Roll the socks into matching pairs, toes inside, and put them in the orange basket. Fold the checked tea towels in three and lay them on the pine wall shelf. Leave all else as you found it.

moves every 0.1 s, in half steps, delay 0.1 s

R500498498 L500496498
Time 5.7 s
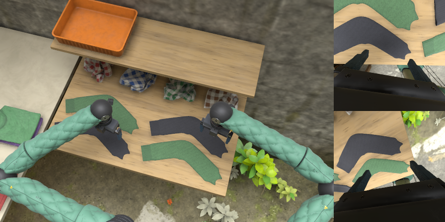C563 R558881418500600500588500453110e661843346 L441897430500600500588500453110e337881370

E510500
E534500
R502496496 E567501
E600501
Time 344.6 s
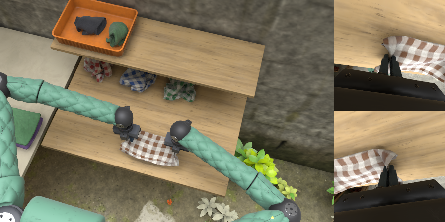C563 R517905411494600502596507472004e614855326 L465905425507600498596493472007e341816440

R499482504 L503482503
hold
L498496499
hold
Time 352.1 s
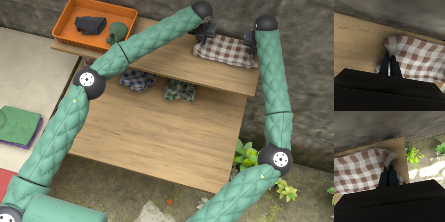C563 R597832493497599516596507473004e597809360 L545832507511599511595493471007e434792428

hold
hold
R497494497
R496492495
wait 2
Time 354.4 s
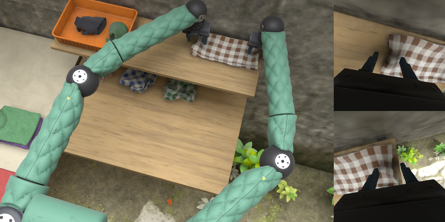C563 R603832491497599515596508473060e598808358 L540832509511599511596493472060e428792430

R496496499
hold
hold
hold
hold
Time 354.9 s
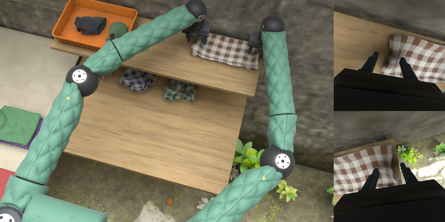C563 R603832491497599516596508473060e598808358 L540832509511599511596493472060e428792431

L493494496
hold
L495496497
hold
hold
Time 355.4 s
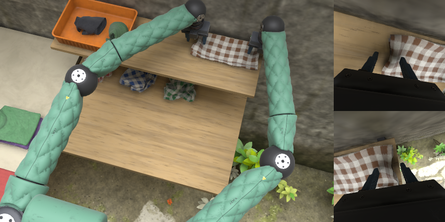C563 R603832491497599516596508473060e598808358 L539832509511599511596493472060e427792431

R496484495 L493486496
R497464490499500498500 L487466491e531498484
R494450481 L477450486501504498500e510486491
R489446470 L464444478501508498500
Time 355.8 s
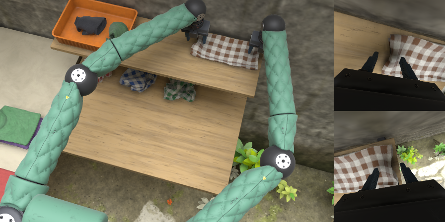C563 R603830490497599515596507473060e598807358 L539830508511599511596493472060e426790431

R478456456501500498500 L453452470501514496500
R465468446 L444464461502520493500
R451480435501500498500e525504465 L433476453502522493500
R438484427 L423478446500524494500
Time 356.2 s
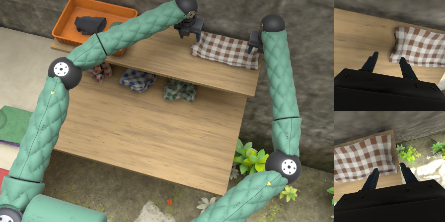C563 R599821482499599516596506473060e602805351 L530821502515598512592491463060e411784434

R427484420501502498500 L419480439500524492500e400506520
R420488416 L411482435500524492500e392508516
R419490418500500500500 L411486435500524492500e399514512
R417494421500500500500 L409490436500524492500e400522509
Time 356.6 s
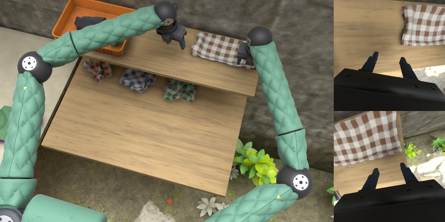C563 R587819468501598517596504472060e610805339 L516817492521597510585487449060e384782438

R418496431499500498500 L410494440501526491500e401526505
R424498444501500498500 L416496444501526491500
R427508451504500499500 L417500448501528491500
R423518454504500499500 L413502449503530491500
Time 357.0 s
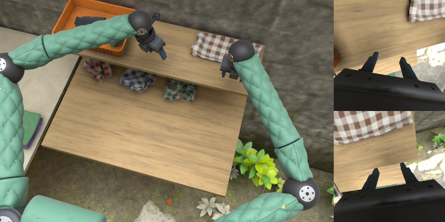C563 R569818452503598519596502472060e614806331 L496816478529595507572483433060e360784438

R420532457503500497500e502514499 L409506448505530488500e399542491
R416542459505500496500e501514502 L407508449505532488500e397542485
R417552462507500496500 L407512449505532488500
R419560468506500498500 L412516452505530488500
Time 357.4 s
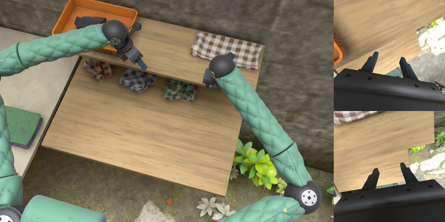C563 R556823444505598522596501472060e616808329 L481817469537593504557481420060e337791435

R421568474506500498500 L416520457505530488500
R425570481506500498500 L421520461505530488500
R432568489505500496500 L431522465505530490500e427548474
R436568496505500496500 L441522470507530489494e438542475
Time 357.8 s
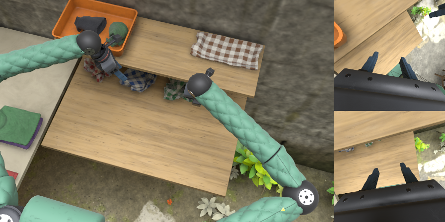C563 R539837437507596526596500471060e615813331 L463820459545589499537481409060e316802429

R441570505508498498500 L449524476507524489500e447540477
R450564513510498497497 L457526482507514489490e456538478
R453568518510500497500e481530541 L462530484509508489500e453540475
R457568524510500497500e479532542 L464536486509506489494e454540474
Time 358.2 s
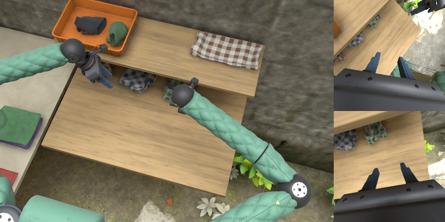C563 R525854438510594532596500472060e613819337 L450826453553585495517484403049e303809422

R461572529510500497500e477538541 L467542487511506488500e454540472
R463576530511500496496e475544543 L469548488512504490495e456536472
R467576535512500498500e473544542 L472552490510504491500
R471578540510500499500e471548542 L476554491510506491495
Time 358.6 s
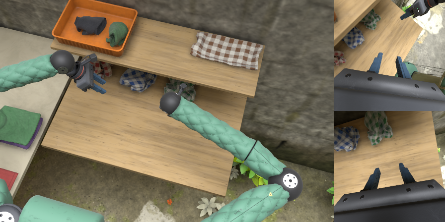C563 R517867444512592537596499472053e608825345 L443834451559581499513490401038e292816415

R477582547510500497500e471546542 L483558491511506488500
R478584553511500496497 L488560493511504488497
R484574549510500497500 L490556495508504491500
R490556543508500498500 L495542497506504494500
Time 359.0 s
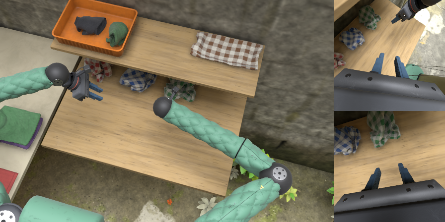C563 R511887454514589544596499471050e603834353 L438849450565576503508497400030e284824409

R495534525506500500500 L499526498505502496500
R500512508
hold
L503496495
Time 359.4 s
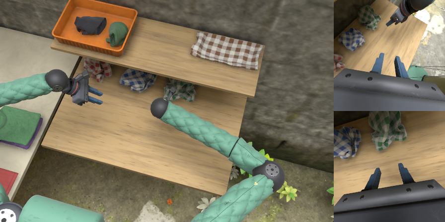C563 R509896461515587548596500471050e600840356 L437855450568573505506501400030e281827407

hold
hold
hold
R506498498 L506498498
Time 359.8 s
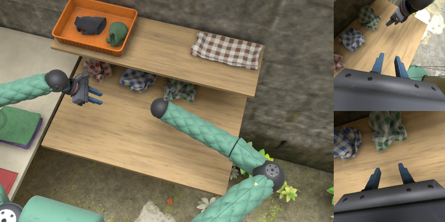C563 R509896461514587548596500471050e600840356 L437855450568574505506501400030e281827407

L508498498
Le507496508
hold
hold
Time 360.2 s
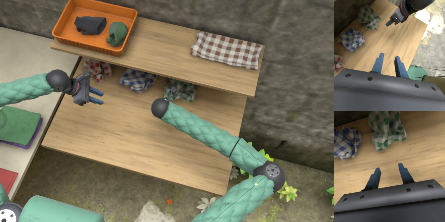C563 R509896461514587548596500471050e600840356 L438855450568574505506501400030e282827407

R503498497500498500500
R513502500500492500500
R524506503500484500497
R540512507500474500500
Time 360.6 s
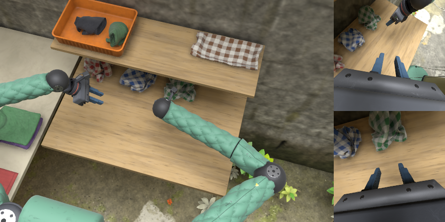C563 R510896461513587548596500474050e601839355 L438855450568573505506501400030e282826407

R551516510500466500500e524500463
R557520510500462500500e527500458
R554518511502462499500e524502461
R555520510501462502500e521504464
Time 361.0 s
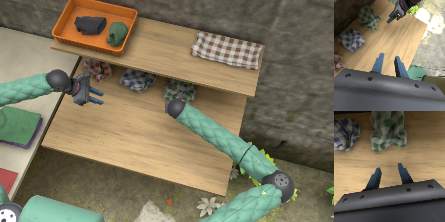C563 R519900464503587550600499496047e607839346 L438855450568574505506501400030e282826407

R555518510501464502497
R557520510500462500500
R555520510500462500500
R555520508500462500500
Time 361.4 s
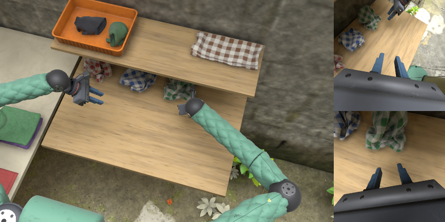C563 R532905467487587548596499527044e611839338 L438855450568574505506501400030e282826407

R557518508500462500497
R555518508500462500500
R555520508500464500500
R545516505500470500500e497512503
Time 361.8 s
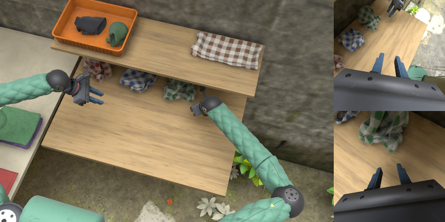C563 R542909469476587544587500549041e614840333 L438855450568574505506501400030e282826407

R532510503502478499500e495510506
R517502501502488499500e493506512
Re493508512
hold
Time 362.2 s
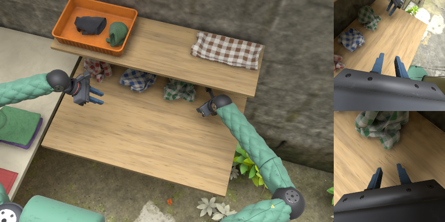C563 R550912470469586539578499563041e614841332 L439855450568574505506501400030e282826407

hold
hold
hold
R505498517501488502506
R514500538501478502513
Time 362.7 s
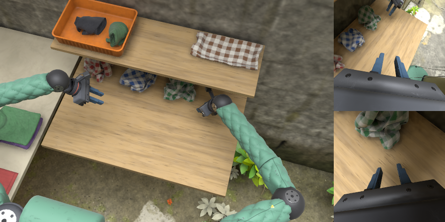C563 R550912470469587539578499563041e614841332 L439855450568574505506501400030e282826407

R517502549501474504500
R517502549503472503511
R518498545502472501500
R517498541502476501500e463518557
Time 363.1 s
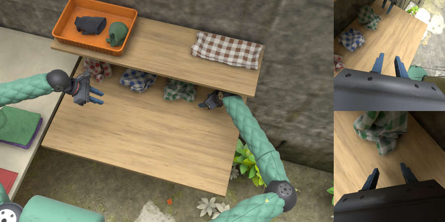C563 R553913479461585534566501575060e610845340 L439855450568574505506501400030e282826407

R510498524502486501500
R505498509
hold
hold
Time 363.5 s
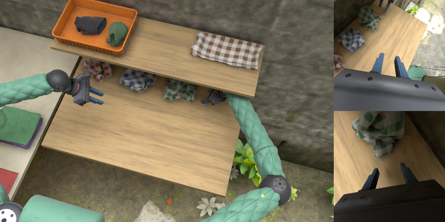C563 R555913485456585530556500583060e606847345 L438855450568574505506501400030e282826407

hold
hold
R490498501499498498504
R476498505497494497510
R464502511496490495500
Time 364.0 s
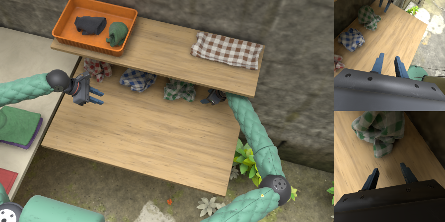C563 R555913486456585530556500583060e606847346 L438855450568574505506501400030e282826407

R458506513496490493506
R456510513496490493500
R459514510496490493500e464506547
R463520509e467508542
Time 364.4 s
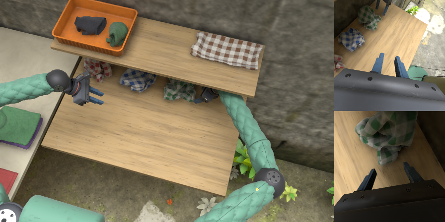C563 R546915488458588524550500587076e601847353 L438855450568574505506501400030e282826407

R464524507
R472524504
R480522504
R492510500
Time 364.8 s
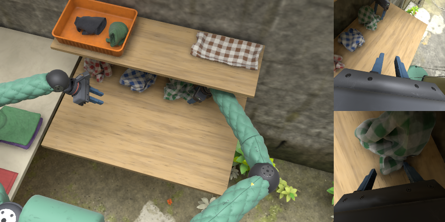C563 R539920490459589522548500588076e597849358 L438855450568574505506501400030e282826407

R498502499
hold
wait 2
R501496498500500500460
R501496498500500500460
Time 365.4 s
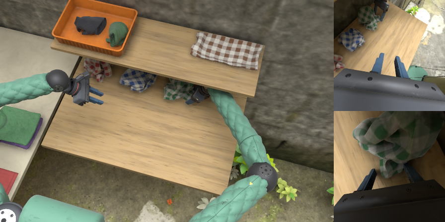C563 R538922491459589522548500588076e596850359 L438855450568574505506501400030e282826407

R501496498500500500460
R501498498502500499460
R501498498502500499490
R501498498500500500490
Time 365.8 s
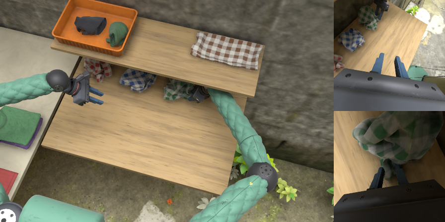C563 R538922491459589522548500588032e596850358 L438855450568574505506501400030e282826407

R501496498500500500490
R499496498500500500490
R501496498500500500490
R501496498500500500490
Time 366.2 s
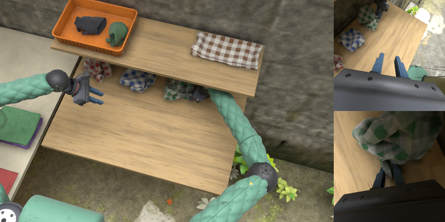C563 R538922491459589522548500588013e596850358 L438855450568574505506501400030e282826407

R501496498500500500494
R499498498501500502494
R499498498501500502494
R501498498500500500495
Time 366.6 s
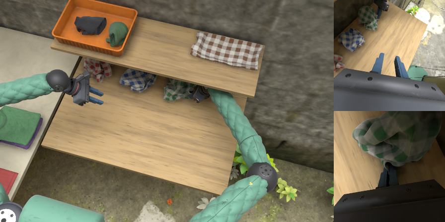C563 R538922491459588522548500588004e596850358 L438855450568574505506501400030e282826407

hold
hold
hold
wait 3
R499486482
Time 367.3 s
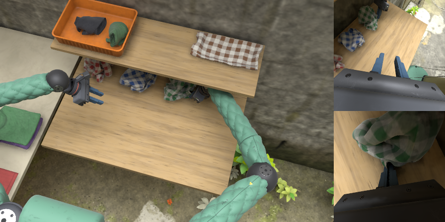C563 R538922491459589522548500588003e596850359 L438855450568574505506501400030e282826407

R495474462
R490464440e527486467
R482462422499504498500e534476460
R476466409499506496500e536476453
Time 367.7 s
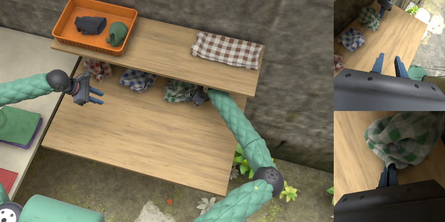C563 R536917482460589522548500588003e601847353 L438855450568574505506501400030e282826407

R470472402496508495500e532480455
R467480399494508495500e528484456
R466480402494508495500e525486459
R465480404494508495500e521488464
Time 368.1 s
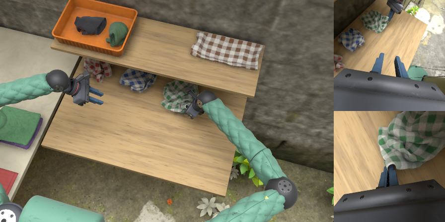C563 R530912462465591523553499585003e609841341 L438855450568574505506501400030e282826407

R465478412494508495500e517484472
R468470424494510495500
R471462433494510494500
R472450444493512492500
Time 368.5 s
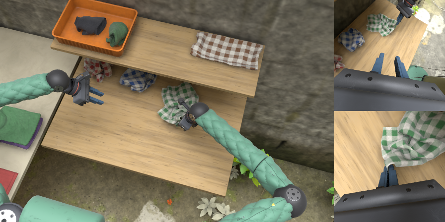C563 R524908447469592523558500581003e614837333 L438855450568574505506501400030e282826407

R470436449491512490500
R468420456489514491500e492458521
R466408458488514489500e492450523
R468400464490514488500e486448529 Le509500508
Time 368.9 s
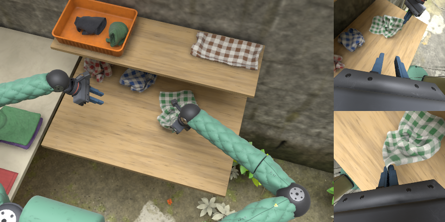C563 R517893435478596519567500575003e615830332 L439855450568574505506501400030e282826407

R470400469491514490500e486450529
R475400478491512490500e481452535
R479400487489512491500e479446536 Le508510506
R483402493491512492500
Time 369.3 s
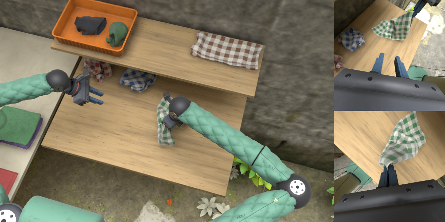C563 R512875430486598515573500569003e613818336 L438855450568574505506501400030e282826407

R486406496493510496500
R486404496495510497500
R486402496494510495500e477450528
R488404495494510495500e473448529
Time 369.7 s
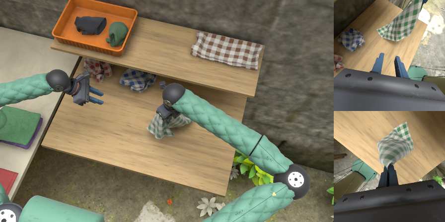C563 R508853429492599511578500562003e609808341 L438855450568574505506501400030e282826407

R489404497493508496500e475452527
R489402497493508496500e473454527
R489402499494510495500e473450523
R491398499495510497500
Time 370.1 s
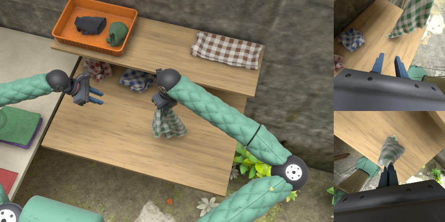C563 R506836429495600506582501558003e605796345 L438855450568574505506501400030e282826407

R493400496495510497500
R493400496494510495500
R495402497494510495500e467450521
R495418497495506497500e470456518
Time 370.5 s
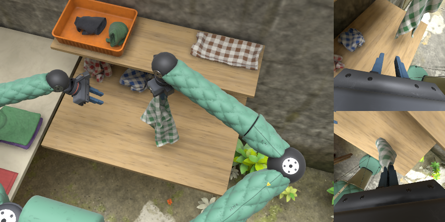C563 R503815429498600503586500552003e600785348 L438855450568574505506501400030e282826407

R497440497497504497500
R499468496499504498500
R503486497
hold
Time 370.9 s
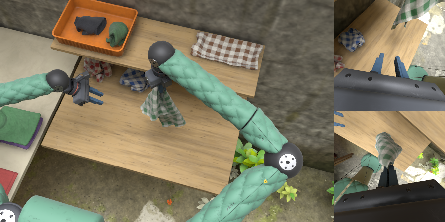C563 R502802429500600500588500548003e596777349 L438855450568573505506501400030e282826407

hold
hold
hold
R499498496
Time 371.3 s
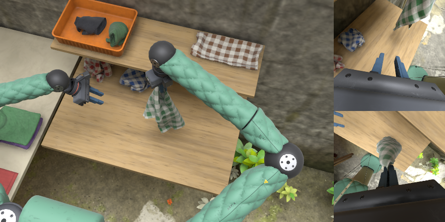C563 R503802429500600500588500548003e596777349 L438855450568574505506501400030e282826407

hold
R501498496
hold
hold
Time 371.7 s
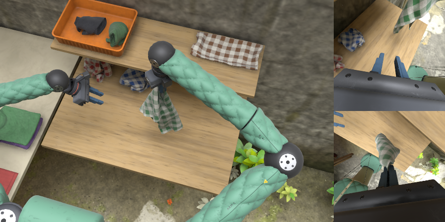C563 R502802429500600500588500548003e596777349 L438855450568574505506501400030e282826407

hold
hold
hold
hold
